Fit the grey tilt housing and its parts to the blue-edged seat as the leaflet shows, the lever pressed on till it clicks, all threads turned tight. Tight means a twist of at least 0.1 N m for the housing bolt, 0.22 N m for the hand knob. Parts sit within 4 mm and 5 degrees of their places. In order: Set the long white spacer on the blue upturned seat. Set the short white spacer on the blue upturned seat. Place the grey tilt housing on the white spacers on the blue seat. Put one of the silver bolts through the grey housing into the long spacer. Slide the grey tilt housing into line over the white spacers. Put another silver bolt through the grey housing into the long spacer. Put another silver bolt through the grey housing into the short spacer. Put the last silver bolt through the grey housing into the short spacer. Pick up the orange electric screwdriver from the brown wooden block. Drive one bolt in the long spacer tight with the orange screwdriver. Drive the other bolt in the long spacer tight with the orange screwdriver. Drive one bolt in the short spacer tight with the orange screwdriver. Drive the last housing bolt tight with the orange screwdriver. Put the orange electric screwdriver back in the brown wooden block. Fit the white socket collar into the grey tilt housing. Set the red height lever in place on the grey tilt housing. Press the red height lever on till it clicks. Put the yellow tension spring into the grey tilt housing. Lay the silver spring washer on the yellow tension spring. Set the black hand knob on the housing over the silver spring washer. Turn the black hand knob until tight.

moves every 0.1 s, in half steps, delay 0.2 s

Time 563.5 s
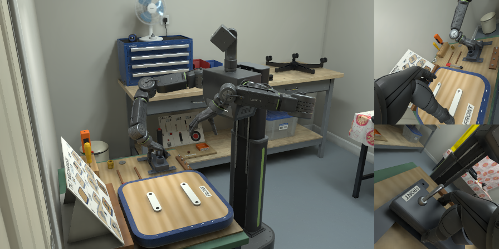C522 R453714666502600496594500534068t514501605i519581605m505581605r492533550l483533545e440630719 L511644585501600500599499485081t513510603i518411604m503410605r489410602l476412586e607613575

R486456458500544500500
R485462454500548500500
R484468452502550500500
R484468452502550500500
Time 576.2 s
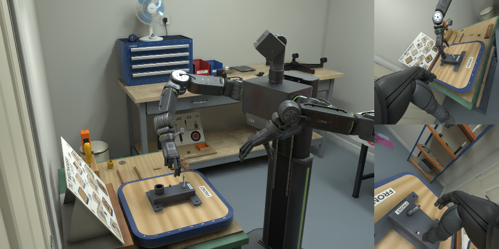C522 R481676570496600498536499407056t512505605i520573605m505574605r492534555l482533550e484607664 L554644526500600500599500485081t513510603i518411604m503410605r489410602l476412586e650614516

R525506636t500511500i500488500m500488500e504508629
R525512638501500496500t500510500i500494500m500495500e509534640
R525518636t500503500i500495500m500495500e518540634
R525524636503500497500t500501500i500499500m500499500e527556637
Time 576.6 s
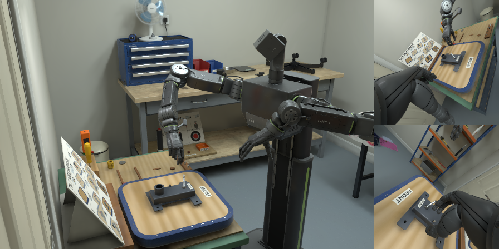C522 R484676591496600498535499406028t512518605i520559606m505559605r492534555l482533550e485607685 L554644526500600500599500485081t513510603i518411604m503410605r489410602l476412586e650614516

R524534634t501508498i499493499m500494499r500500499l500500499e537554629
R524540632503500497500t500502500i500499500m500498500r500501500l501500500
R523546630t501508498i500496499m500496499l500500499
R523550630t500498500i500502500m500501500r500500501l501500500
